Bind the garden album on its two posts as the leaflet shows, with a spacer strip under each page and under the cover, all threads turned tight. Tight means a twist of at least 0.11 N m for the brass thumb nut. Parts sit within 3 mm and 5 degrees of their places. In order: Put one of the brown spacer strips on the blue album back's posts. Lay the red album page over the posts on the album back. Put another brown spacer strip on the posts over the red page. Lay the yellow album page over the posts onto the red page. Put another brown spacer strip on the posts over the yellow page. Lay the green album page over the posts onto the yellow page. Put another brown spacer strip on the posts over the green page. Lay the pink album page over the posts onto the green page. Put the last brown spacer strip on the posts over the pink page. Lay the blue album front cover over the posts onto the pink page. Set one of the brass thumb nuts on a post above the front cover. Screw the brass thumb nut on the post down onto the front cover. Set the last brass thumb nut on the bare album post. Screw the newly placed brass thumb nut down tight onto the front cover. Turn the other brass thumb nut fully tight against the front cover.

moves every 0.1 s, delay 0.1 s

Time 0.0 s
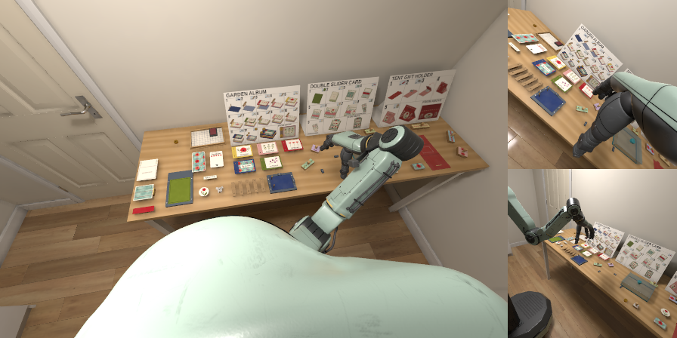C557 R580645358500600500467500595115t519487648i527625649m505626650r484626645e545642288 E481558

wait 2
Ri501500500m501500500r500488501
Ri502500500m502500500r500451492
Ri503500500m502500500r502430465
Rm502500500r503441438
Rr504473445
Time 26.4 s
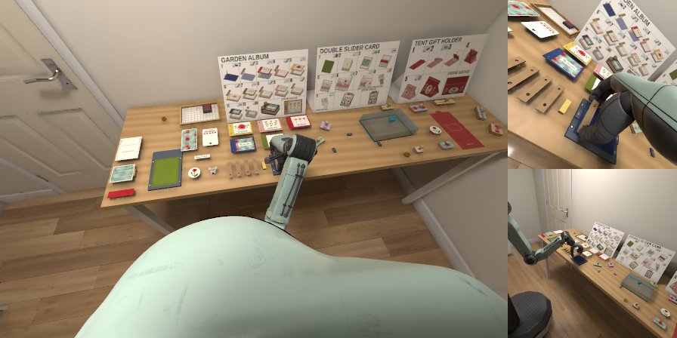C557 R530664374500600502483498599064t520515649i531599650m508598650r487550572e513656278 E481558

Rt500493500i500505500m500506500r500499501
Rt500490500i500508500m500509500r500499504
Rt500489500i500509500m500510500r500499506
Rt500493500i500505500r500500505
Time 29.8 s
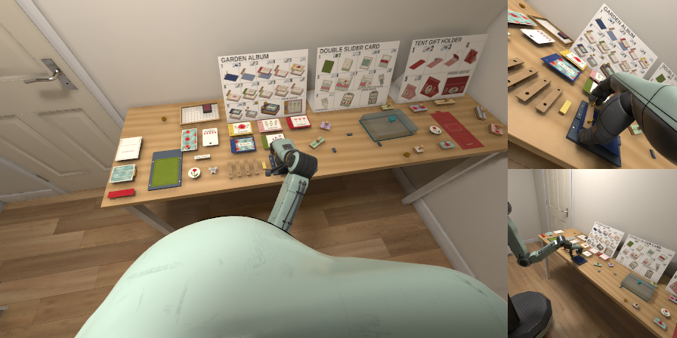C557 R530665374497598519484480597068t519512649i531599650m508599650r487549575e509659267 E481558

Rt500501500i500501500m501500500r500500506
Rm500501500
Rt500501500
Ri500501500m500501500
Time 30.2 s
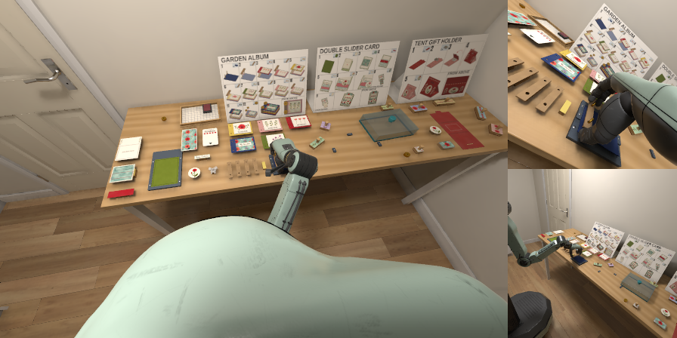C557 R530665373497598519484480597066t519512649i531598650m508598650r487548578e509659267 E481558

hold
Rt501503500
hold
Rt501501500i500503500m500502500
Rt500496500i500506500m500506500
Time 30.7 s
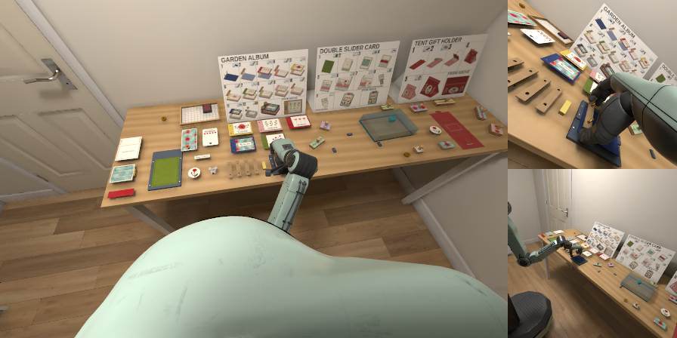C557 R530665373497598519484480597067t519512649i531598650m508599650r487549580e509659267 E481558

Rt500492500i500509500m500509500
Rt500487500i500510500m500511500
hold
Rt500495500i500504500
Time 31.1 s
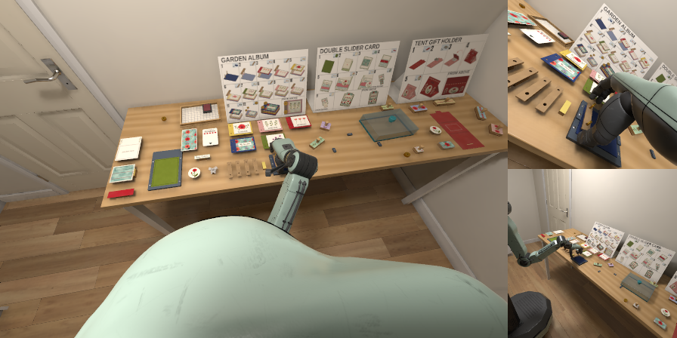C557 R530665374497598520484480597084t519504649i531608650m508608650r487549580e509659267 E481558

Rt500500499
Rt500501500
Rt500501500
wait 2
R500498500498500500500
R500497501496500499500
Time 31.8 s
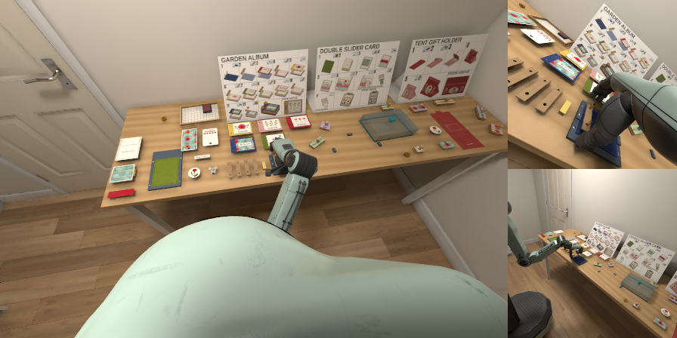C557 R530665374497598520484480597092t519500649i531612650m508612650r487549580e509659267 E481558

R500496502494500499500
R499495502492500499500
R499494502492500499500
R500495501493500499500
